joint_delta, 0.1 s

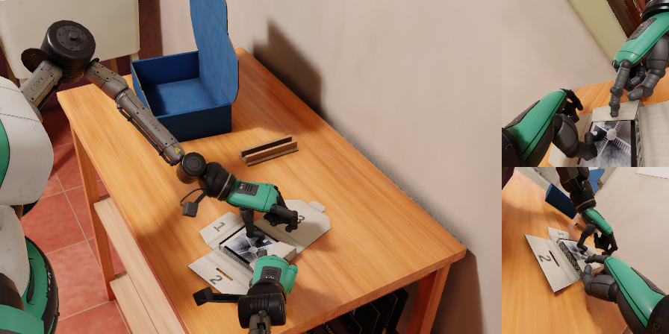R joints 85 38 -98 104 64 -20 13, 493 64 3, 15 31 -94, 42 84 35, 0, tips 33 78 94, 31 114 119, 5 40 64, -10 38 59, -22 37 54. L joints -54 121 33 116 -19 -19 120, 549 171 32, 38 -22 -90, -78 44 -44, 29, tips 16 -16 107, 16 -77 108, 6 -44 74, -10 -40 66, -22 -39 60. Torso joints 233. Camera 238 -678 924, 22 75 -62, 96 -28 0

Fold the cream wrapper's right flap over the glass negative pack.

R505497495492513499491500t500500500i498496502m500500500r500500500l500500500 L459486530494463497512501t501502499i500500500m500500500r500500501l500500500
